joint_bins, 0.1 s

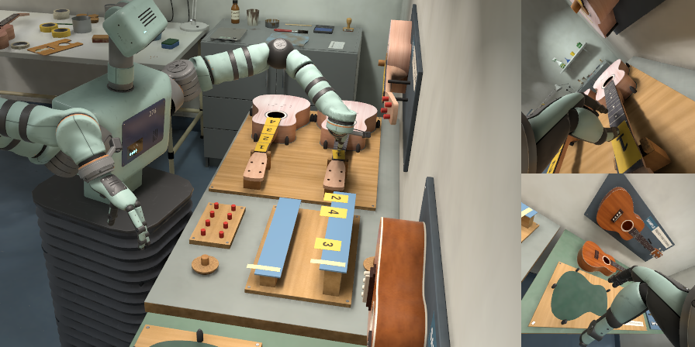R joints 54 136 -39 123 124 -62 54, 382 -434 287, 0 0 -100, 97 -25 0, 81, tips 13 -10 103, 18 89 104, 3 90 105. L joints 100 68 -111 84 -146 129 -80, 495 462 91, -7 21 -97, 39 -89 -22, 14, tips 13 -33 104, 12 -83 106, 6 -37 59. Torso joints 237. Base. Camera 1005 -1164 934, -38 79 -49, 90 44 2

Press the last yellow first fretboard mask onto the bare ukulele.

128 128 128 128 128 128 128 255 128 128 128 128 128 128 128 128 128 126 127 129 127 128 126 130 48 128 128 128 128 128 128 128 128 128 128 128 128 128
